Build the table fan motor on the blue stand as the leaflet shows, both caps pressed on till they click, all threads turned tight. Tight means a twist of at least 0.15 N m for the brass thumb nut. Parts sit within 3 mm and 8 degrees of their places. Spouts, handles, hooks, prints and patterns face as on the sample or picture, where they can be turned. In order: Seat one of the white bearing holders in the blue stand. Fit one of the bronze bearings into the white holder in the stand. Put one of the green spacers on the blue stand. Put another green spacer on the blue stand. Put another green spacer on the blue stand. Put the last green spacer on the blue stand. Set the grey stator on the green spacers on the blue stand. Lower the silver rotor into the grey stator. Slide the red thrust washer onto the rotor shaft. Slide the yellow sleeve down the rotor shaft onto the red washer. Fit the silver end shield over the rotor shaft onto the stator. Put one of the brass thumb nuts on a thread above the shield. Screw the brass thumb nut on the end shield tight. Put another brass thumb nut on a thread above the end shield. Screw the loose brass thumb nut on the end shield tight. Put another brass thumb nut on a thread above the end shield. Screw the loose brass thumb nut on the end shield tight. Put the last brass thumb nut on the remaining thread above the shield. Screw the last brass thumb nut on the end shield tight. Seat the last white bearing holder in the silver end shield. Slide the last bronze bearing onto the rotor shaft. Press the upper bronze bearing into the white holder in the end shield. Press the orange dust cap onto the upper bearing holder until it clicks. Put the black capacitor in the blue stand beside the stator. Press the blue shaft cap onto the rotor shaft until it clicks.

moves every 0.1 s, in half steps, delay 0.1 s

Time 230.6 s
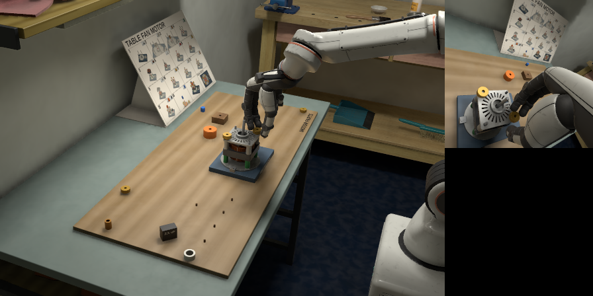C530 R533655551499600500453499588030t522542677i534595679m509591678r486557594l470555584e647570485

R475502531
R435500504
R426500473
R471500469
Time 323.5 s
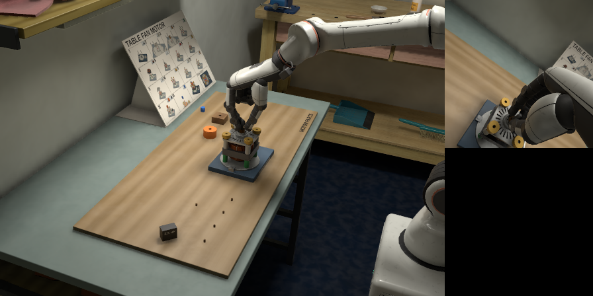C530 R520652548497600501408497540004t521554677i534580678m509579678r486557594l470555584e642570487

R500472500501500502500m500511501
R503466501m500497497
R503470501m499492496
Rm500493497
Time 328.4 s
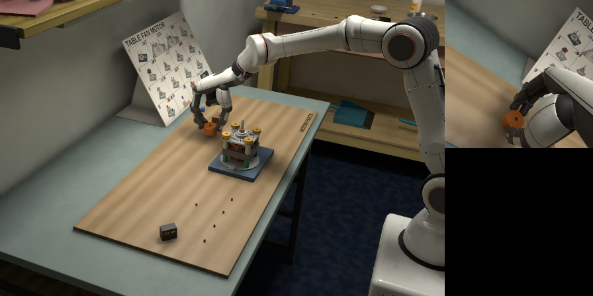C530 R497674589498600501410498543033t520538676i534592679m509593678r486558581l469558573e607582516

R520444462
R530432448t503517496i498490497m500493498r499502499
R535426437499498498500t503518496i498489497m500492498
R537426431499496498500
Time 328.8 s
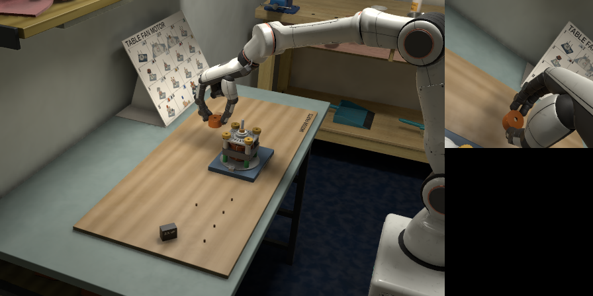C530 R502663581498600501410497543033t521539676i534592679m509592678r486560579l469559572e615577509

R538428428
R541430426
R541434426498498497500
R541444428498496497500
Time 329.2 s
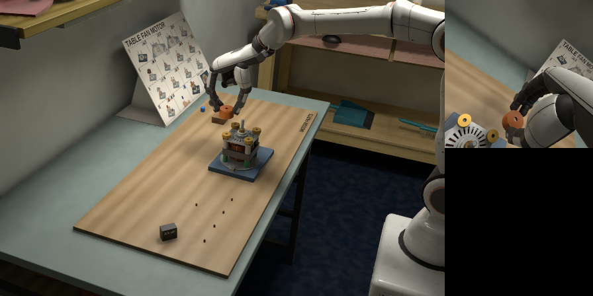C530 R510648566497600501409497541032t521538676i534592679m509592678r485561579l469559572e627572497

R535458435
R528472449
R520488462
R513504477
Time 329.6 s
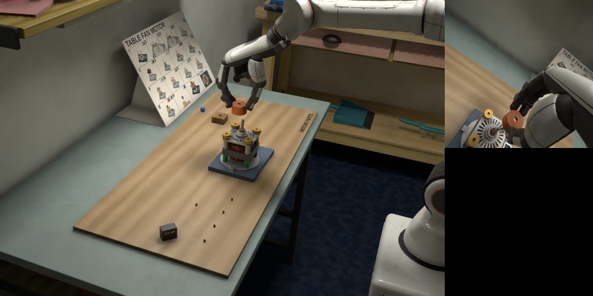C530 R517638552498600501408498540032t521538677i534591679m509592678r485561579l469559572e639570489

R510512483
R506510491
hold
hold
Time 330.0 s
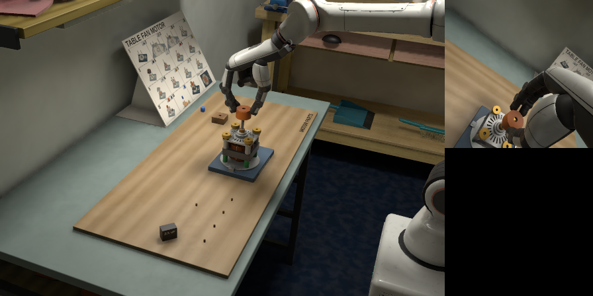C530 R519640548499600500408499540032t521538677i534591679m509592678r485561579l469559572e641570487

hold
R502514499501498502500
R502530499502498503500
R502536499502500503500
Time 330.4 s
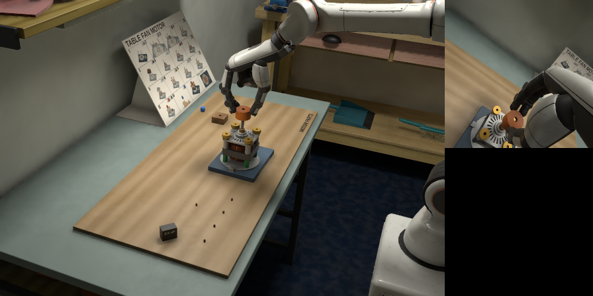C530 R519641548498600500408498539032t521538677i534591679m509592678r485561579l469559572e641570487

R502530499
R502522499503500501500
R501516502
R501508502
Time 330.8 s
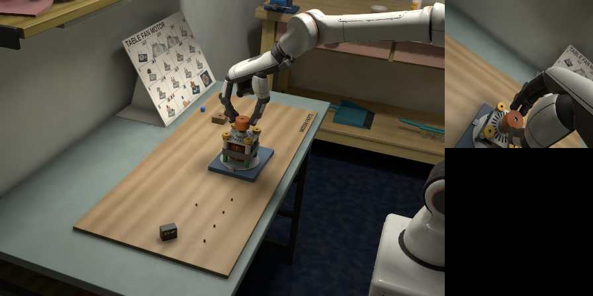C530 R519648548497600502408497539032t521538677i534591679m509592678r485561579l469559572e642570487

hold
hold
R502510499t503522494i498488496m499491496
R502520499t503527492i497485495m499489495
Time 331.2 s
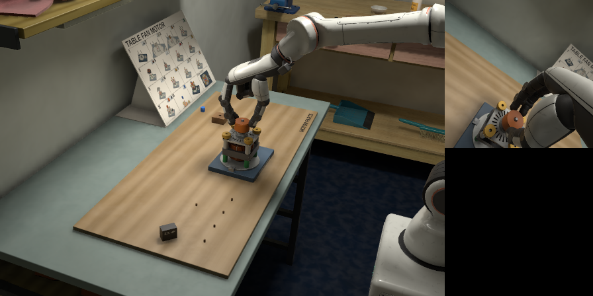C530 R519649548497600502408496539032t521538677i534591679m509592678r485561579l469559572e642570487

R502524499t503528492m499488495
R503522501t504529492
R503524501t504528492
R503530501
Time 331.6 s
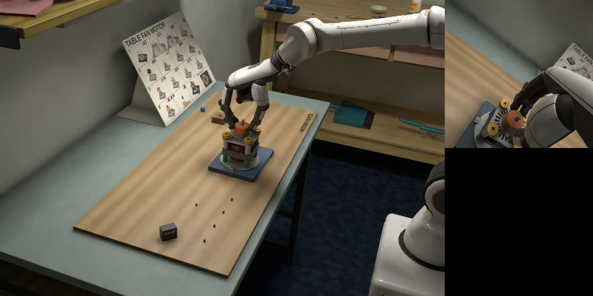C530 R519652548497600503408496539032t521539676i534591678m509592677r485561579l469559572e641570487

hold
R503528498
hold
hold
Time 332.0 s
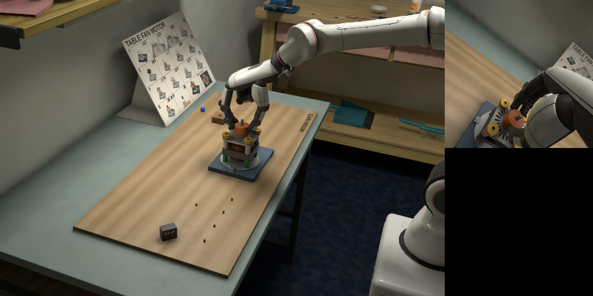C530 R519653548497600503408496539032t520540676i534592678m509593678r485561579l469559572e641570488

hold
hold
R501506502t501514497i499492498m500494498
R501500502t500499500i500499500m500499500
